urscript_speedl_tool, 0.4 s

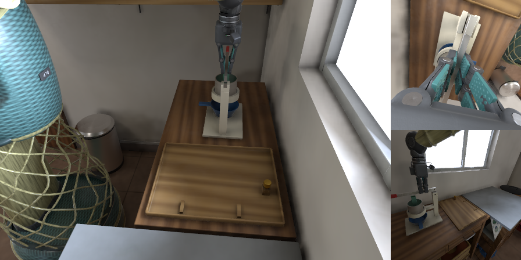R 99 403 857, 0 100 2, -99 0 12, 10. Base. Camera 655, -1 62 78, 100 2 0

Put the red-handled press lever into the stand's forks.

speedl(in_tool([0.002, -0.001, 0.026, 0.00, 0.00, 0.00]), a=5)
rq_move(254)
set_base([0.000, 0.000, 0.000])
